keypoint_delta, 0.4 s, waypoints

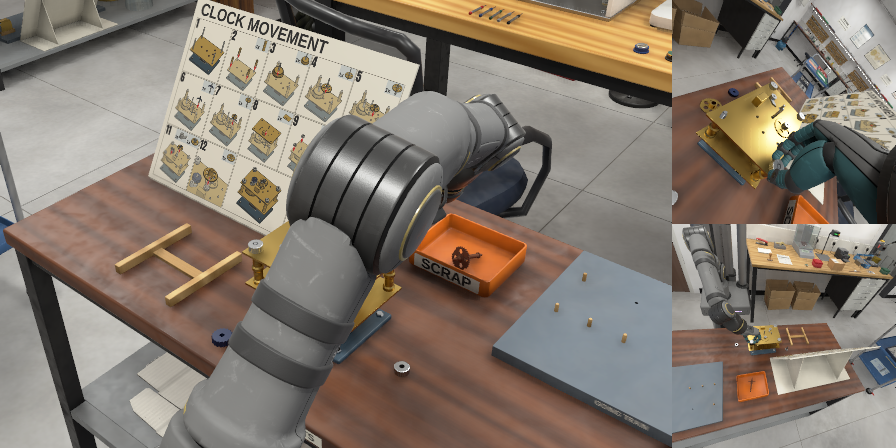R 60 583 784, 1 100 0, -77 1 64, 11, tips 12 27 104, 20 50 105, 5 52 105. Base. Camera 702, 0 57 82, 100 1 0

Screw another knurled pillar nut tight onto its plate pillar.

R500501499474500500524499500t502514496i499495498m499493497 B500500500
